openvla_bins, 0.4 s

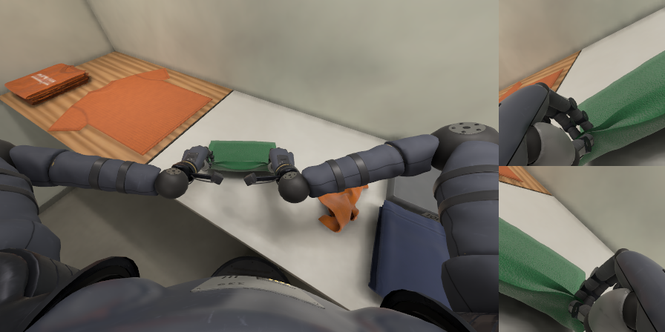R 77 -2 604, -8 25 96, 3 -97 26, 0, tips 18 45 122, 16 62 126, 4 56 124, -13 52 121, -28 54 109. L -146 -8 609, 10 26 96, -3 96 -26, 1, tips 18 -46 121, 23 -63 126, 3 -61 126, -13 -55 121, -28 -56 109. Base. Head 6 54. Camera 564, 0 -58 -81

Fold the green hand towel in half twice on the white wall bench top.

127 156 134 140 128 128 0 128 128 128 128 127 127 128 128 128 128 128 128 128 128 128 128 156 134 142 128 128 0 128 128 128 128 128 128 128 128 128 128 128 128 128 128 128 128 128 128 128 128
